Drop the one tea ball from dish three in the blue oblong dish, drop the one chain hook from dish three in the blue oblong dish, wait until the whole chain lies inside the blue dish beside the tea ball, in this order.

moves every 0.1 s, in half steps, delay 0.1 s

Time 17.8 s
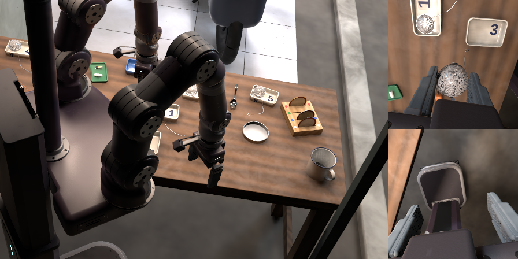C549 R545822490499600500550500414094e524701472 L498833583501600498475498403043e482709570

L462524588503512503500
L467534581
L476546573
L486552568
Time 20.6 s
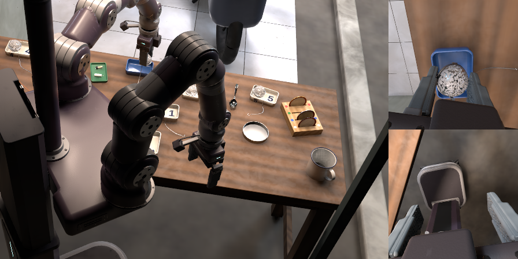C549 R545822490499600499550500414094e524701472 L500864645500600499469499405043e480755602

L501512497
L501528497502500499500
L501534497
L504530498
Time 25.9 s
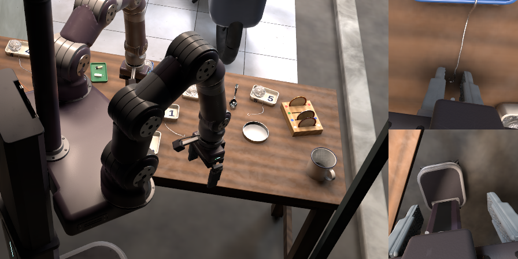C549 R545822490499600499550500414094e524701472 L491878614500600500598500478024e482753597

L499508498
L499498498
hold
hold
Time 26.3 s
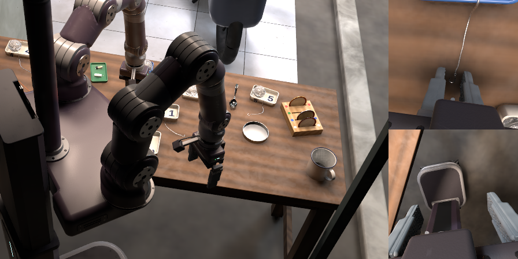C549 R545822490499600499550500414094e524701472 L491878614500600499598500479024e482753597

hold
hold
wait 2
L500500500
hold
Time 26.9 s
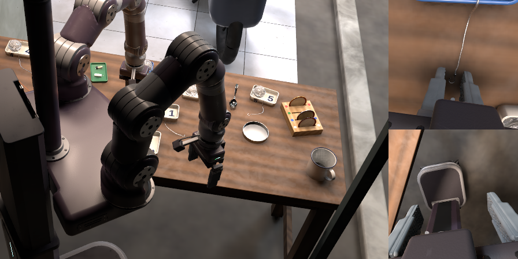C549 R545822490499600499550500414094e524701472 L491878614500600500598500479024e482753597

hold
L500500500500500500484
hold
hold
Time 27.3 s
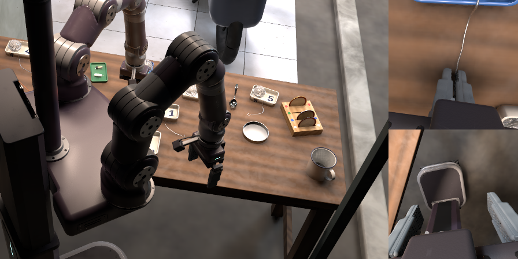C549 R545822490499600499550500414094e524701472 L491878614500600499598500479008e482753597

hold
L497490499
L496472502
L499462507502510499500
L498466510502528499500
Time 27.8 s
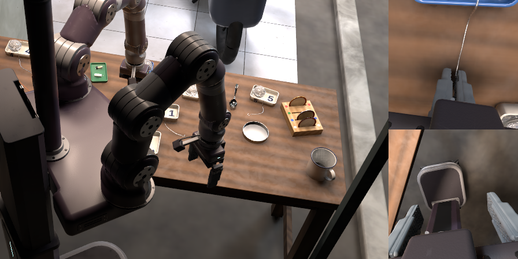C549 R545822490499600499550500414094e524701472 L491876615500600499598500479008e481751597

L498464514500544500500
L498454525500554500500
L495448533501560502500
L494448540501562502500
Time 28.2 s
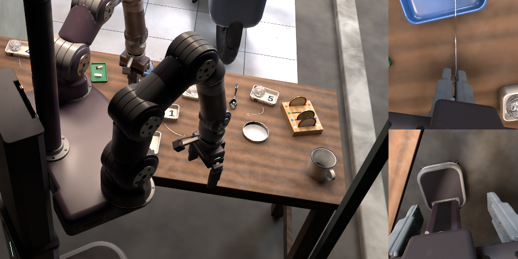C549 R545822490499600499550500414094e524701472 L491866620501600500584499446008e478742596

L496452544501562502500
L496458544501562502500
L496460548501562502500
L494462554500562500500
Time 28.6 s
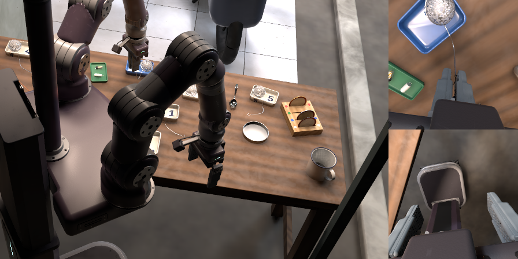C549 R545822490499600499550500414094e524701472 L490857628500600500555500417008e476738597

L493466556500562500500
L495468555501560502500
L495470546503550501500
L497478532502536499500
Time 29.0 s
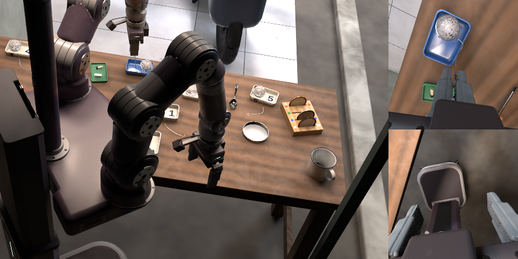C549 R545822490499600499550500414094e524701472 L489850641500600500512500401008e473738600

L498486519500522500500
L499492507501510502500
hold
hold
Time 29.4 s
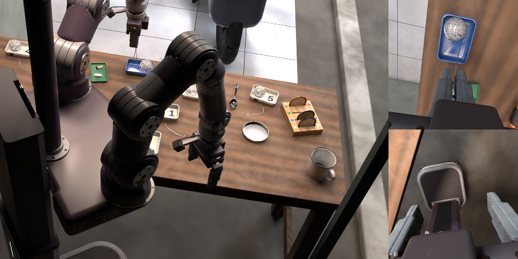C549 R545822490499600499550500414094e524701472 L489847646500600500492500400008e472739601

hold
hold
hold
L498498496
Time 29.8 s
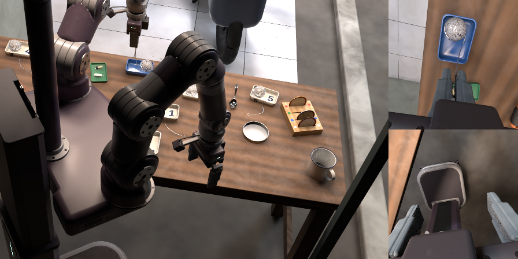C549 R545822490499600499550500414094e524701472 L489847646500600500493500400008e472739601

hold
hold
hold
hold
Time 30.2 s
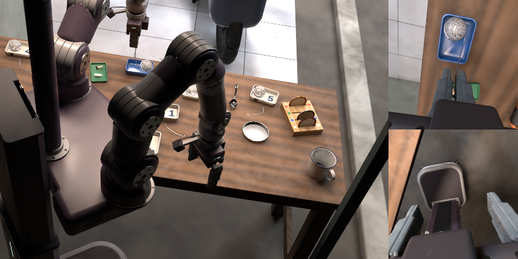C549 R545822490499600499550500414094e524701472 L489847646500600500493500400008e472739601

hold
hold
hold
hold
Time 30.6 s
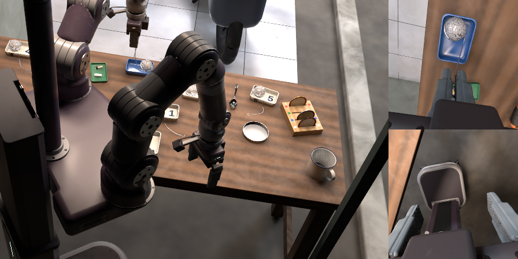C549 R545822490499600499550500414094e524701472 L489847646500600500493500400008e472739601

hold
hold
hold
L500520496
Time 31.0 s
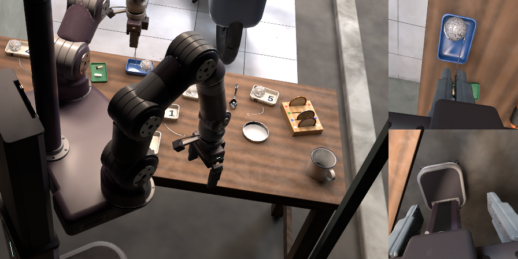C549 R545822490499600499550500414094e524701472 L489847646500600500493500400008e472739601

L500542496
L499558498
L498562501
L499556498502498499500
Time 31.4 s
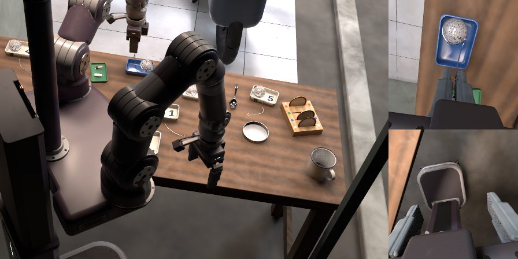C549 R545822490499600499550500414094e524701472 L489855646500600500493500400008e473745602

L498548496
L498544496
L499542498
L501538497
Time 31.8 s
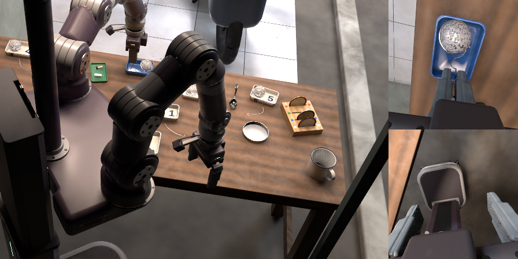C549 R545822490499600499550500414094e524701472 L489868646500600500494500400008e473758604

L501532497
L499518498
hold
hold
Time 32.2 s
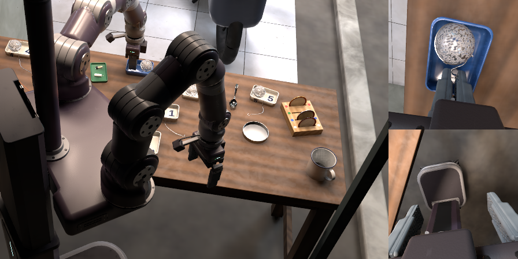C549 R545822490499600499550500414094e524701472 L489874646500600500494500400008e474762604

hold
hold
L499498498500500500515
hold
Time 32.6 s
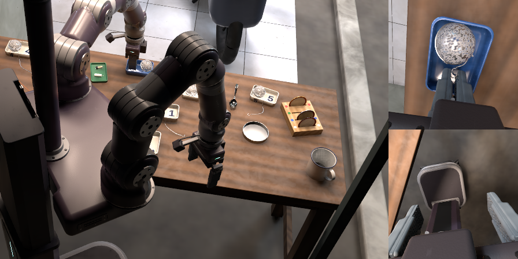C549 R545822490499600499550500414094e524701472 L489874646500600500494500400015e474762604

hold
hold
L500486496
L498468496
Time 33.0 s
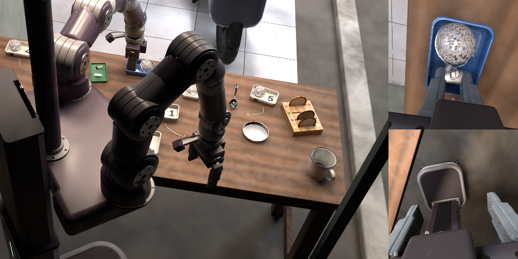C549 R545822490499600499550500414094e524701472 L489874646500600500494500400023e474762604

L499448498
L497432495
L496424486
L492422477
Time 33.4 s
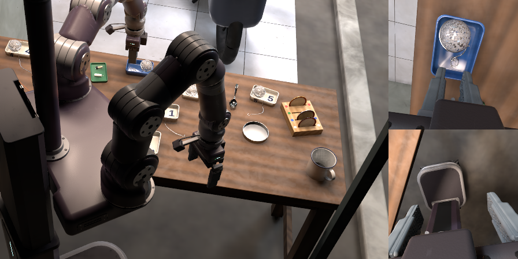C549 R545822490499600499550500414094e524701472 L488860645500600501494501400023e473749603

L488426464
L483432455
L483442455
L488458464
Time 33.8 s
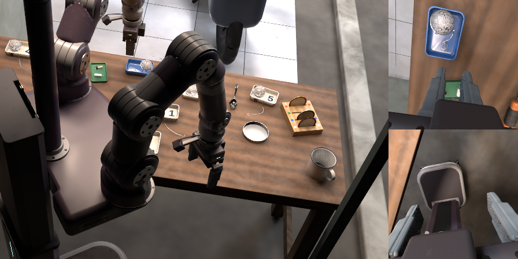C549 R545822490499600499550500414094e524701472 L485846637500600501494501400023e471732597

L493474475
hold
hold
hold
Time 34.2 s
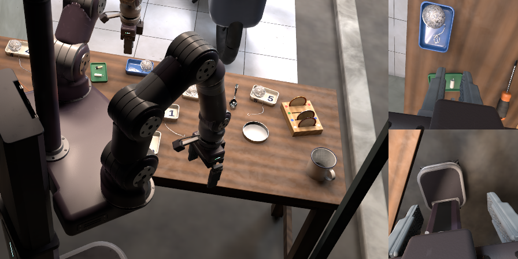C549 R545822490499600499550500414094e524701472 L485843634500600501494501400023e471729595

hold
hold
L498496496
hold
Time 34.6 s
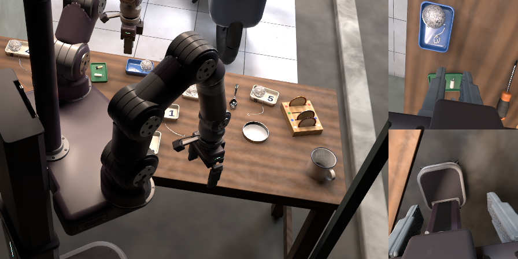C549 R545822490499600499550500414094e524701472 L484843634500600500494500400023e470729595

hold
hold
hold
hold
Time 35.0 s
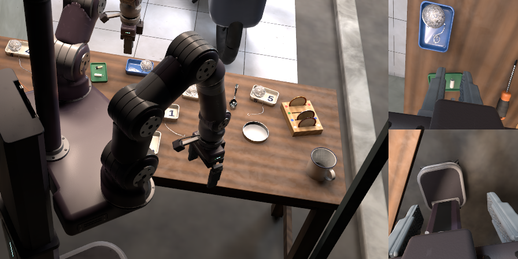C549 R545822490499600499550500414094e524701472 L484843634500600500494500400023e470729595

done
